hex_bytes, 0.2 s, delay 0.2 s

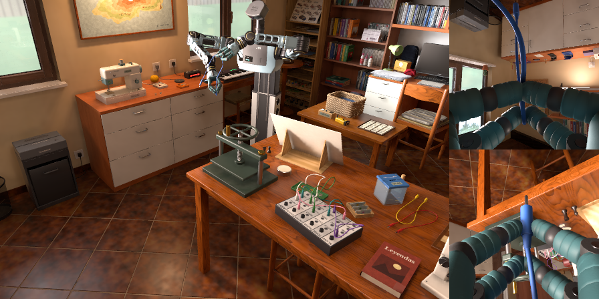R -54 678 2099, 22 76 -61, 97 -12 20, 5, tips 19 -8 131, 19 13 131, -19 5 130, -19 -5 130. L -32 443 2003, -85 50 -17, 19 0 -98, 0, tips 19 4 109, 19 -7 109, -19 -6 129, -19 7 129. Base. Camera 1730, 0 47 88, 100 0 0

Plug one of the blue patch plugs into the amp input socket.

7F98188048088007F9FFF80080080080080080080080080080080080080A80A7E87FE7F8803FFF8008008008008008008008008008008008008BB7C9800
